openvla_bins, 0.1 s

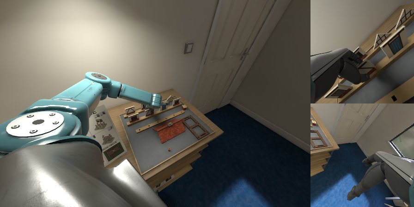R 407 193 248, 0 75 66, 68 -48 55, 96, tips 15 -12 123, 21 106 124, 4 106 125. L -40 61 775, -2 73 69, 47 62 -63, 22, tips 15 -28 124, 21 -65 125, 4 -66 125. Base. Head 43 41. Camera 617, 0 -75 -66

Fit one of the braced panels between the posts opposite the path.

128 128 128 128 128 128 255 128 128 128 128 128 128 128 128 128 128 128 128 128 128 128 58 128 128 128 128 128 128 128 128 128 128 128 128 128 128
